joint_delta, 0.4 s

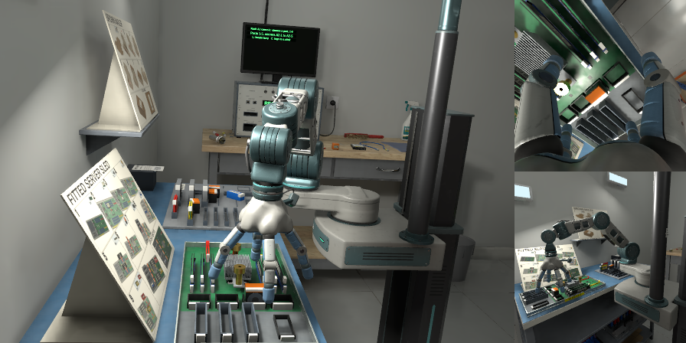R joints 9 -79 38 74 1 69 -22, 385 413 80, 0 -1 -100, -3 100 -1, 160, tips 0 -90 158, 96 0 156, 0 89 159, -96 0 156. Torso joints 570. Base. Camera 513 1277 486, -12 -97 -22, -99 11 7

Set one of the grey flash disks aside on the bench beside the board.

R508495489508500503507492t500509499i485500501m500493499r515500501 B500500500
